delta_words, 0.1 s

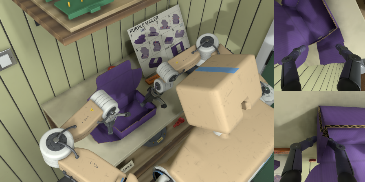R 43 1027 845, -32 91 26, -74 -7 -67, 3, tips 0 -12 144, 0 8 143. L -123 914 662, -7 88 47, 10 48 -87, 85, tips 0 55 146, 0 -47 147. Base. Camera 1053, 0 74 67, 100 0 0

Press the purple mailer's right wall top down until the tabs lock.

R right 1 down 2 tipaway 0 close 3t500515492i500480490 L right 7 up 9 away 7 tipaway 1 cw 6 tipleft 11 close 17t500492500i500511500 B500500500
